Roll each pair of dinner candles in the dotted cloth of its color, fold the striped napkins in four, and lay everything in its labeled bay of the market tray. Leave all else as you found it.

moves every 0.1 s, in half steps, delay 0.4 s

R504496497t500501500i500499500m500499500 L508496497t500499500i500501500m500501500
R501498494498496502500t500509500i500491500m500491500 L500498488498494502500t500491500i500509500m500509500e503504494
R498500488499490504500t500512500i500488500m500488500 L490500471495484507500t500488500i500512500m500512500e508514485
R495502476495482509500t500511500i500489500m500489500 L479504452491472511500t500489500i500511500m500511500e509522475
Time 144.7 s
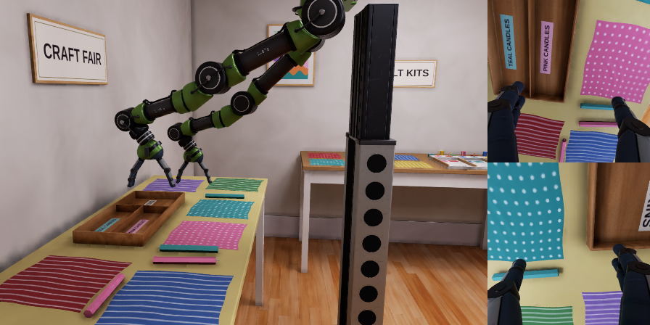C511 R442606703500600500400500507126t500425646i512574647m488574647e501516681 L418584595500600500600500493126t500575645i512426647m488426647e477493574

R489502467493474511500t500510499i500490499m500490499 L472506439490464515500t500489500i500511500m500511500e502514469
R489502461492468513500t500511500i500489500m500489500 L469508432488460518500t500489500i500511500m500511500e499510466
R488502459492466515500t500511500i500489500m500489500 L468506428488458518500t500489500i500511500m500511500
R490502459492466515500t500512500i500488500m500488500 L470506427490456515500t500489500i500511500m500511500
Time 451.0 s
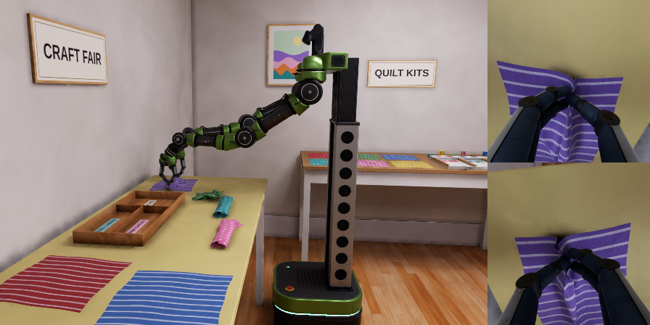C511 R404621814500600500600500490000t500493646i512507647m488509647e506549827 L401621763500600500400500503000t500505646i512494647m488493647e504559746

R506448501e496442501 L504448499e494442501
R506448501e494440501 L504450501e494442501
R506448501e494440501 L504448501e494442501
R504450501e494438499 L504450499e494440501
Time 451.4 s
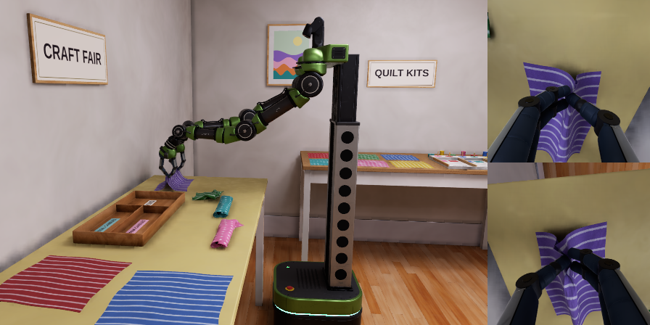C511 R404612814500600500600500490000t500493646i512507647m488509647e506541827 L401612763500600500400500503000t500505646i512494647m488493647e504551746

R504448501e494438499 L504450499e494440501
R504446501e494438501 L502448500e494440501
R506446501e494440501 L502448500e494442501
R506448501e494440501 L504448499e494442501
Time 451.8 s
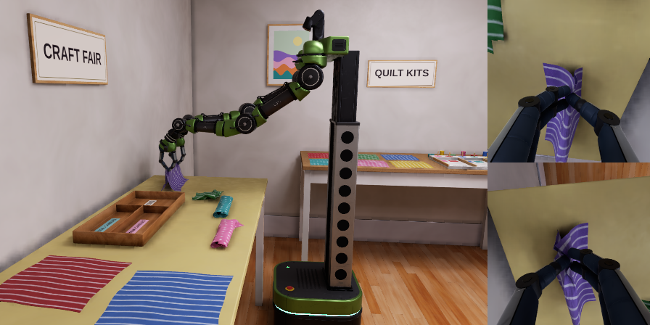C511 R404602814500600500600500490000t500493646i512507647m488509647e506531827 L401602763500600500400500503000t500505646i512494647m488493647e504540746

R506450501e494440501 L504448499e494442501
R504450501e494440499 L504450499e494442501
R504452501e494440499 L504454499e494442501
R504460501e490434499 L504462499e492442501
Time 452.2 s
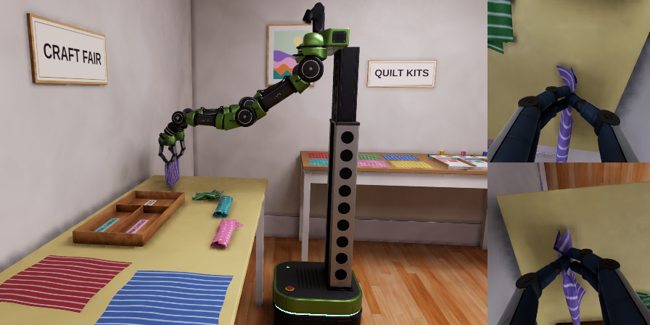C511 R404593814500600500600500490000t500493646i512507647m488509647e506522827 L401593763500600500400500503000t500505646i512494647m488493647e504531746

R506474501e490444499 L504474501e492452501
Re492464499
hold
hold
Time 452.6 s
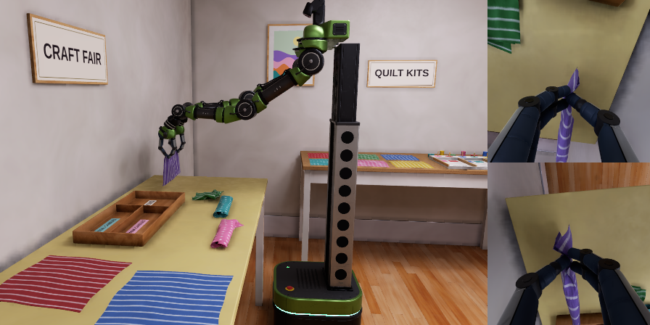C511 R404586814500600500600500490000t500493646i512507647m488509647e506516827 L401586763500600500400500503000t500505646i512494647m488493647e504525746

hold
hold
L504496499
hold
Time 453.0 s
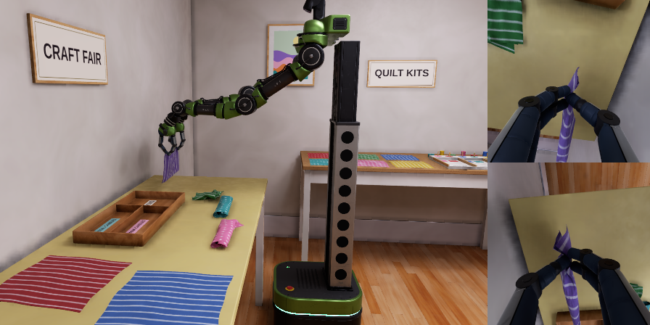C511 R404584814500600500600500490000t500493646i512507647m488509647e506510827 L401583763500600500400500503000t500505646i512494647m488493647e504520746

hold
hold
hold
hold
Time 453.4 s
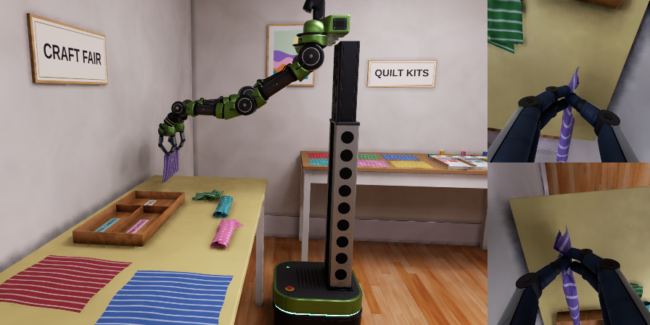C511 R404584814500600500600500490000t500493646i512507647m488509647e506510827 L401583763500600500400500503000t500505646i512494647m488493647e504521746

hold
hold
hold
hold
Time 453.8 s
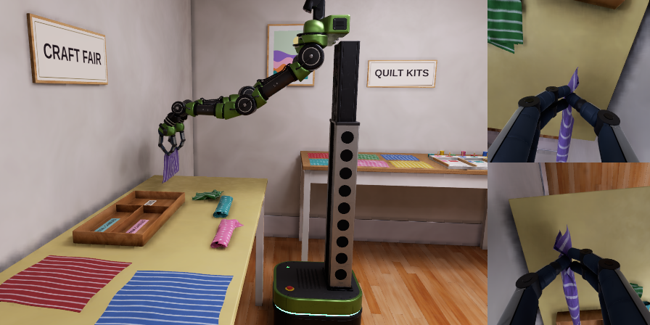C511 R404584814501600500600500490000t500493646i512507647m488509647e506510827 L401583763500600500400500503000t500505646i512494647m488493647e504521746

hold
hold
hold
hold
R514500500 L514500500
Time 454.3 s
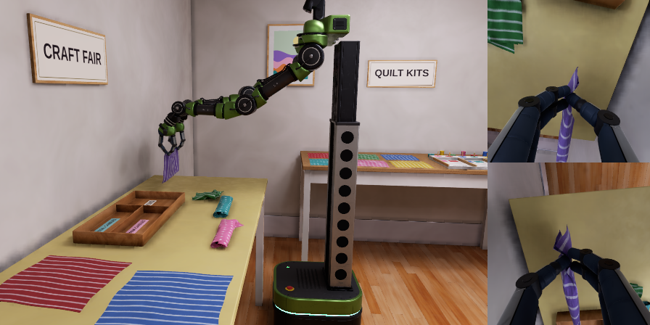C511 R404584814500600500600500490000t500493646i512507647m488509647e506510827 L401583763500600500400500503000t500505646i512494647m488493647e504521746

R526504500 L524504501500502500500
R544510500 L542512500
R555514500 L552514498
R563518501 L561518499
R563518501 L563518499
R563518501500498500500 L563520499
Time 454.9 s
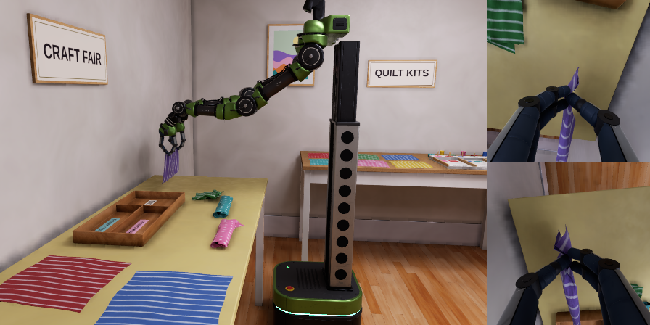C511 R405584814501600500600499490000t500493646i512507647m488509647e508513827 L402584763500600500400500503000t500505646i512494647m488493647e506523746

R561520499 L561520499500502500500
R561520499 L559522500
R561520499 L559522500
R561520499 L561520499
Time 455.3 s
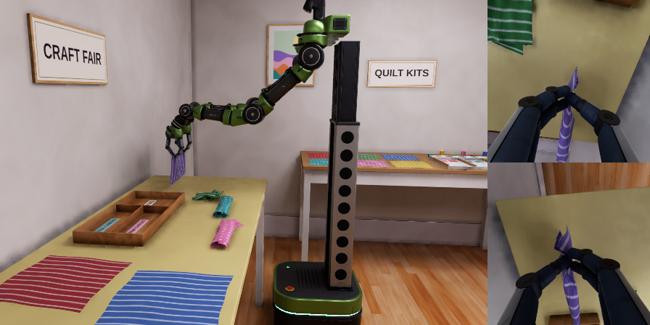C511 R415587814500600500600500490000t500493646i512507647m488509647e518528828 L411587763500600500400500504000t500505646i512494647m488493647e515533745

R561522499 L561520499
R561522499500498500500 L561522499
R559524500500498502500 L559524500500502500500
R558526498499498506500 L559526500499502504500
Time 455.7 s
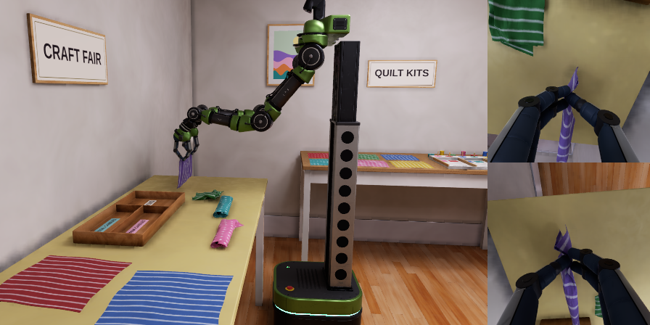C511 R425591814500600500600500491000t500493646i512507647m488509647e528537829 L421591762499600500400499505000t500505646i512494647m488493647e524541743

R556528498499500510500 L556528498499502508500
R556530498500500514500 L556530498500500514500
R556532498503500518500 L556532496503500518500
R556534498501500520500 L556536498503500520500
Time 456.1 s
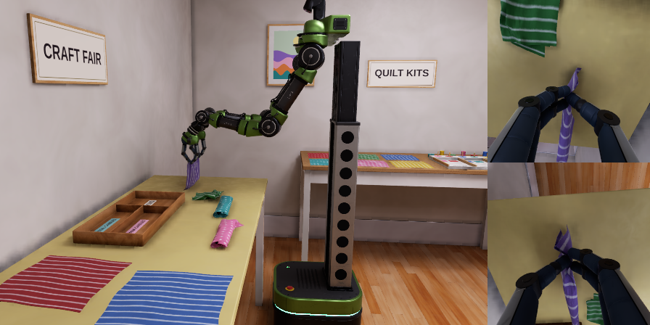C511 R435595814500600500600500492000t500493646i512507647m488509647e538545831 L431595762499600500400499505000t500505646i512494647m488493647e534547742

R554536496501500520500 L554536496501500520500
R552538497501500520500 L552538497501500520500
R550540497501500518500 L550540497501500518500
R548542497503500518500 L550542497503500518500
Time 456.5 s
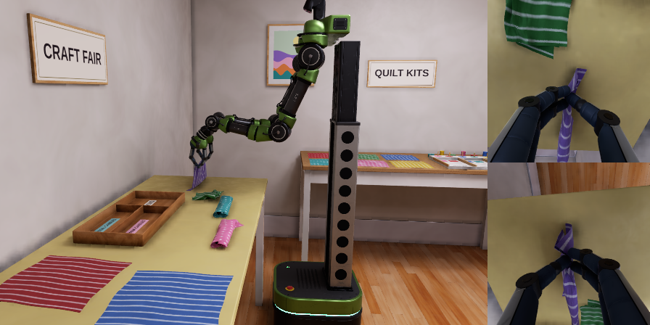C511 R444600813492600500599508492000t500493646i512507647m488509647e551552832 L441600762492600500400492505000t500505646i512494647m488493647e547553740

R548542499502500516500 L548542497502500516500
R548542497500500516500 L548542497502500516500
R548544497500500516500 L548542497500500516500
R548544497500500516500 L548542497501500518500
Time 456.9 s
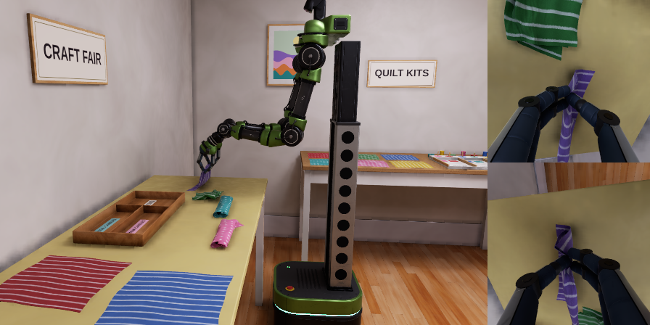C511 R453607813480598501598520492000t500494646i512507647m488508647e565557835 L449607761481598501402481505000t500505646i512494647m488493647e561558737

R550542497500500516500 L548542497501500518500
R550538497500500516500 L550540497500500516500
R552536497500500516500 L552536497500500516500
R550532497502500514500 L550532497502500514500
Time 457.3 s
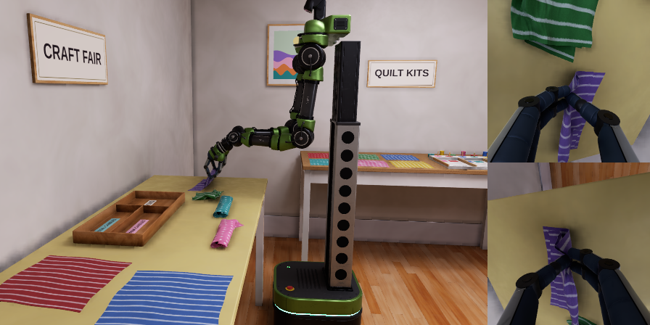C511 R461614812471596502595529492000t500494646i512507647m488508647e576559838 L457614761471596502404471505000t500505646i512494647m488493647e573559733

R544528498502500512500m500488495 L546528497502500512500
R534520499501500508500 L536520499
R522512499501500506500 L524512499501500504500
R514506500 L512504498t500485493
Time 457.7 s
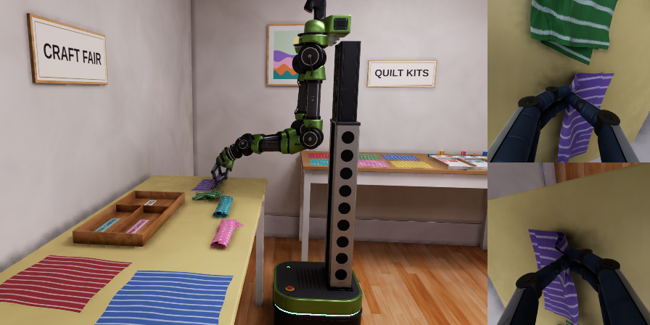C511 R469621812462592502592538492000t500494646i512507647m488508647e585560841 L465621760462592502408462505000t500505646i512494647m488493647e583560730

hold
hold
hold
Rt500514493i500488495 Lt500486493i500511495
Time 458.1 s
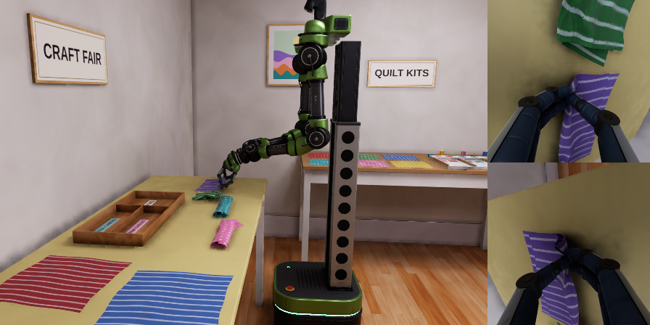C511 R475625811456590503590544492000t500494646i512507647m488508647e591560843 L472625760457590503410457504000t500505646i512494647m488493647e589559728

R504496499t500505496i500496497m500496497 L504498499t500497497i500501498m500502498
Rt500487499i500512499m500512499 L506496499t500519500i500482500m500483500
R506494501t500476500i500522500m500522500 L506494499t500529500i500472500m500473500
R510492501t500474501i500524500m500524500 L510492501t500534500
R514488500t500483500i500516500m500516500 L514488500i500479499m500479499
R518486499t500493500m500507500 L516486500i500489499m500489499
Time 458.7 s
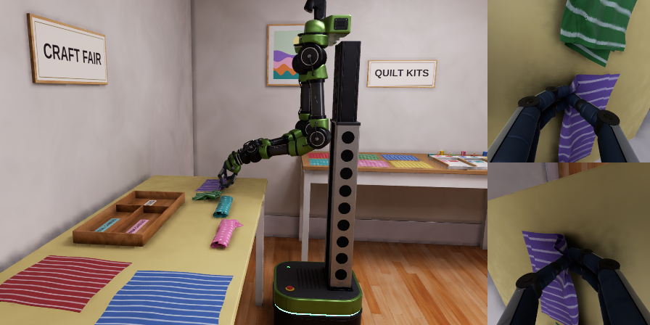C511 R476626811456590503589544492000t500494646i512507647m488508647e591560844 L472626760456590503410456504000t500505646i512494647m488493647e590559727

R518486497m500502500 L518484499t500504500
R518486497 L518486499
R516486498 L518486499
R516486500 L516486498
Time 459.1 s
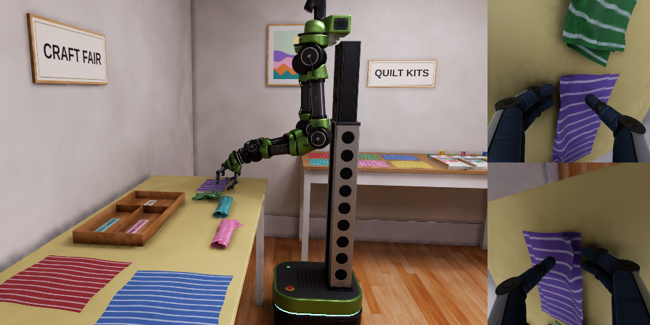C511 R477625811456590503589544492042t500469646i512529647m488529646e593559844 L474625760457590503410456504052t500537646i512467647m488467647e591559727

R516484500 L516484498
R514482500 L514482498
R512480500 L512480500
R510480501 L508478501
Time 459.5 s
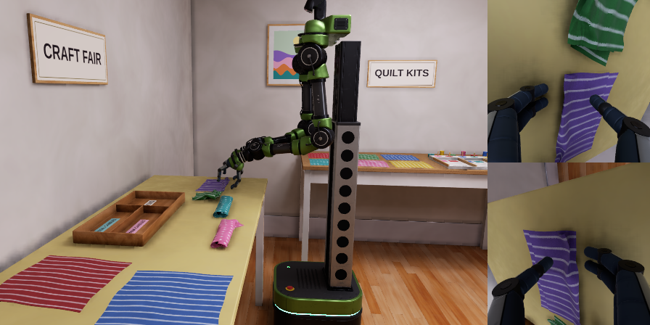C511 R480622811456590503589544492046t500467646i512531646m488531646e596559846 L477622759456590503410456504062t500541645i512461646m488461647e595558725

R508480499 L508480501
R508478499 L506480499
R506478499 L506480499
R506480499 L506480499
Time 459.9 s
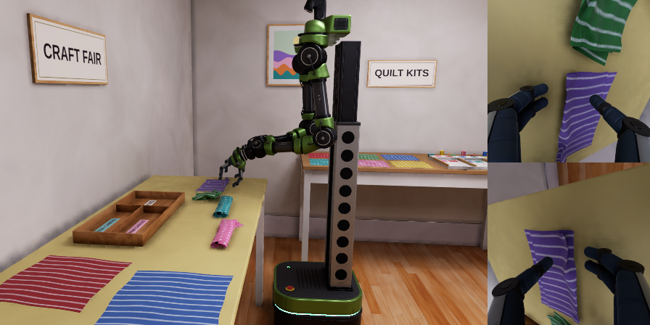C511 R482619811456590503589544492046t500467646i512531646m488531646e598559847 L479619759456590503410456504062t500541646i512461646m488461647e597558724

R504482499 L506482501
R504486499 L504486499
L502490500
L502494500
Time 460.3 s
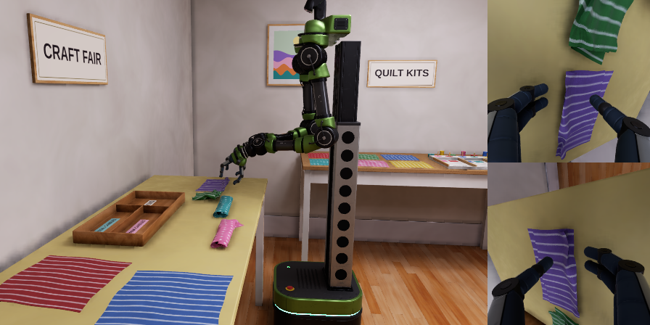C511 R483615811456590503589544492046t500467646i512531646m488531646e599559848 L480616759456590503410456504062t500541646i512461646m488461647e598557723

R502498500
hold
hold
R501496510498502498500 L499500504502494498500
